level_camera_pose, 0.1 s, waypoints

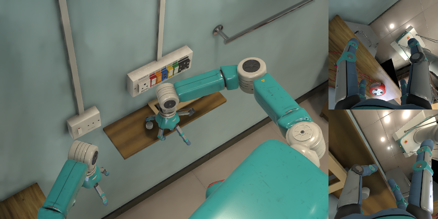R 84 1410 900, 6 100 -4, -57 0 -82, 37, tips 0 -25 123, 92 0 112, 0 25 123, -96 0 109. L -172 1321 627, 0 100 0, 68 0 73, 126, tips 0 73 123, 73 0 123, 0 -73 123, -73 0 123. Base. Camera 1431, 4 81 58, 100 -5 0
R521852475506600496443500418037t500500500i500500500m500500500r500500500 L457830407500600500568500573126t500500500i500500500m500500500r500500500 B500500500

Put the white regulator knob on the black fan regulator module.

R510847482496600500471499404037i503500497r499500499
